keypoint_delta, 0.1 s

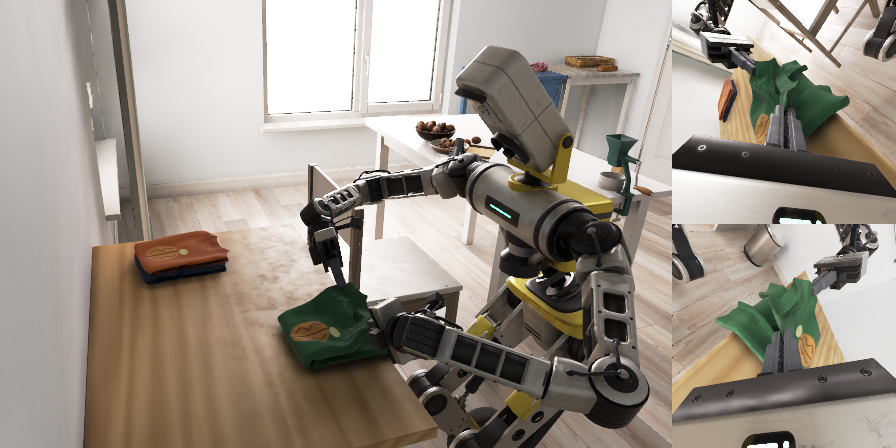R 33 638 1104, 31 47 -83, -14 -84 -53, 4. L 97 637 945, -30 47 83, 45 84 -31, 4. Base. Camera 710, 1 41 91, 100 -3 0

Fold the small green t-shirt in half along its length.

R487489498502487492498495498 L488489493497487508498495502 B500500500
